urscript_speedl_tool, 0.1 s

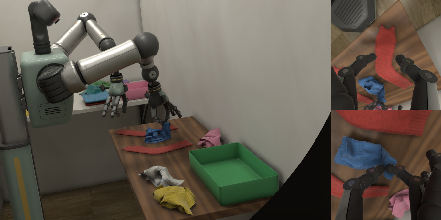R -65 609 1948, 16 98 8, 77 -17 62, 0, tips 0 -11 143, 23 78 145, 0 7 144, -23 78 145. L -267 578 2065, 0 100 -1, 48 0 88, 36, tips 0 28 145, 23 -102 129, 0 -26 147, -23 -103 129. Base. Camera 686, -3 27 96, 100 9 0

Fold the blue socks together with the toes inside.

speedl(in_tool([0.010, -0.032, 0.004, -0.13, -0.02, 0.00]), a=5) # right
rq_move(255) # right
set_thumb([0.000, 0.000, 0.000]) # right
set_index([0.000, 0.000, 0.000]) # right
set_middle([0.000, 0.000, 0.000]) # right
set_ring([0.000, 0.000, 0.000]) # right
speedl(in_tool([0.000, 0.000, 0.000, 0.00, 0.00, 0.00]), a=5) # left
rq_move(183) # left
set_thumb([0.000, 0.000, 0.000]) # left
set_index([0.000, 0.000, 0.000]) # left
set_middle([0.000, 0.000, 0.000]) # left
set_ring([0.000, 0.000, 0.000]) # left
set_base([0.000, 0.000, 0.00])
